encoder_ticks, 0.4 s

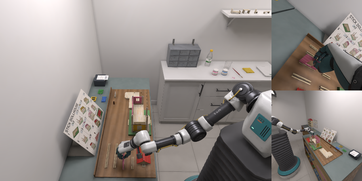R joints 40 2 49 -14 -51 24, 666 -293 94, 6 -2 -100, 94 -34 7, 0, tips 16 44 121, 22 59 124, 4 59 122, -12 67 122, -27 69 110. Torso joints 457. Base. Camera 790 281 1119, -26 -73 -63, -94 33 0
2508,2075,2610,1892,1462,2321,0,16,44,121,22,59,124,4,59,122,-12,67,122,-27,69,110,457,0,0,2048

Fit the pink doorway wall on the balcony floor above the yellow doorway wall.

2496,2093,2749,1962,1345,2219,0,16,51,118,21,54,122,4,56,121,-12,67,122,-27,69,110,457,0,0,2048
